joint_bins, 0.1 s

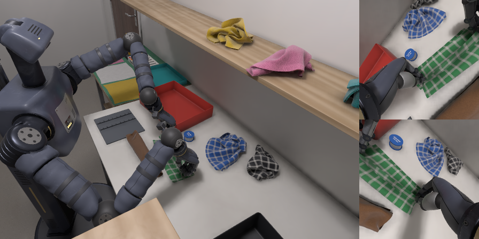R joints 49 26 -34 98 48 -100 14, 557 -150 848, -22 -7 -97, 87 44 -23, 0, tips 18 48 121, 19 58 126, 4 49 123, -13 48 121, -27 50 109. L joints 111 24 -119 110 76 -65 100, 496 53 848, -22 -7 -97, -96 -15 23, 0, tips 13 -43 125, 24 -46 124, 6 -51 127, -10 -43 56, -22 -42 51. Torso joints 586. Base. Camera 488 -759 1588, 7 78 -62, 100 -8 1

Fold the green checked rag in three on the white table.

127 128 127 126 129 127 128 0 128 128 128 128 128 128 128 128 128 128 128 128 128 128 128 126 128 128 127 131 129 126 0 128 128 128 128 128 128 128 128 128 128 128 128 128 128 128 128 128 128 128
